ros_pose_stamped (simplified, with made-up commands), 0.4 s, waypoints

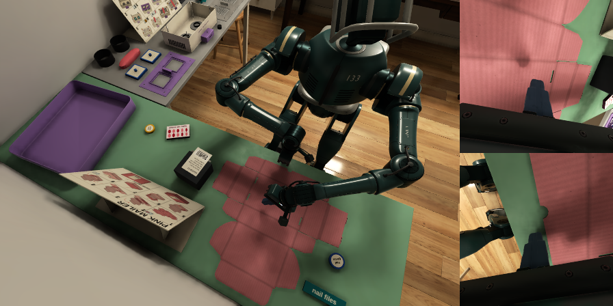R 371 -21 807, 0 0 -100, 100 10 0, 0. L 579 -4 834, 13 -47 -87, 1 -88 48, 0. Base. Camera 849 40 1720, -38 -28 -88, -53 85 -4
right_pose: {position: {x: 0.3705, y: -0.0214, z: 0.8074}, orientation: {x: -0.672, y: -0.740, z: 0.003, w: 0.000}}
right_gripper: {position: 0.0000}
left_pose: {position: {x: 0.5794, y: -0.0036, z: 0.8338}, orientation: {x: 0.967, y: 0.020, z: 0.061, w: 0.247}}
left_gripper: {position: 0.0000}
base: {forward: 0.0000, left: 0.0000, turn_left: 0.000}

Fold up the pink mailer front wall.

right_pose: {position: {x: 0.3709, y: -0.0214, z: 0.7860}, orientation: {x: -0.672, y: -0.740, z: 0.001, w: 0.000}}
left_pose: {position: {x: 0.5799, y: -0.0025, z: 0.7921}, orientation: {x: 0.967, y: 0.021, z: 0.062, w: 0.247}}
left_gripper: {position: 0.0004}
base: {forward: -0.0001, left: -0.0001, turn_left: 0.000}
